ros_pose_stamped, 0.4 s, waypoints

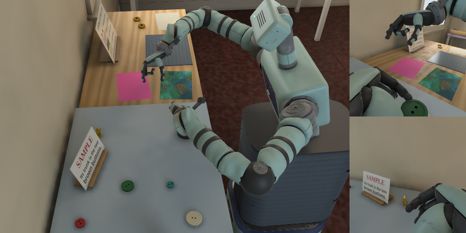R 594 -63 182, -3 74 -67, 100 4 0, 37, tips 13 5 105, 13 73 106, 5 36 62. L 479 57 126, -48 -62 -62, -79 61 0, 21, tips 13 -16 104, 12 -61 105, 5 -37 53. Base. Camera 579 1052 994, -4 -74 -67, -100 7 -1
right_pose: {position: {x: 0.5941, y: -0.0631, z: 0.1820}, orientation: {x: -0.632, y: -0.658, z: -0.284, w: 0.294}}
right_gripper: {position: 0.0367}
right_thumb: {thumb_x: 0.0128, thumb_y: 0.0053, thumb_z: 0.1045}
right_index: {index_x: 0.0130, index_y: 0.0730, index_z: 0.1059}
right_middle: {middle_x: 0.0052, middle_y: 0.0363, middle_z: 0.0620}
left_pose: {position: {x: 0.4786, y: 0.0571, z: 0.1263}, orientation: {x: 0.396, y: -0.809, z: 0.192, w: 0.390}}
left_gripper: {position: 0.0206}
left_thumb: {thumb_x: 0.0130, thumb_y: -0.0160, thumb_z: 0.1041}
left_index: {index_x: 0.0125, index_y: -0.0609, index_z: 0.1052}
left_middle: {middle_x: 0.0054, middle_y: -0.0375, middle_z: 0.0529}
base: {forward: 0.0000, left: 0.0000, turn_left: 0.000}

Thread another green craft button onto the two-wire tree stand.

right_pose: {position: {x: 0.5943, y: -0.0625, z: 0.1814}, orientation: {x: -0.632, y: -0.658, z: -0.283, w: 0.294}}
right_thumb: {thumb_x: 0.0128, thumb_y: 0.0054, thumb_z: 0.1045}
right_index: {index_x: 0.0130, index_y: 0.0729, index_z: 0.1059}
right_middle: {middle_x: 0.0052, middle_y: 0.0365, middle_z: 0.0617}
left_pose: {position: {x: 0.4786, y: 0.0571, z: 0.1203}, orientation: {x: 0.397, y: -0.809, z: 0.191, w: 0.389}}
left_gripper: {position: 0.0058}
left_thumb: {thumb_x: 0.0138, thumb_y: -0.0294, thumb_z: 0.1013}
left_index: {index_x: 0.0138, index_y: -0.0479, index_z: 0.1023}
base: {forward: 0.0000, left: -0.0002, turn_left: -0.001}
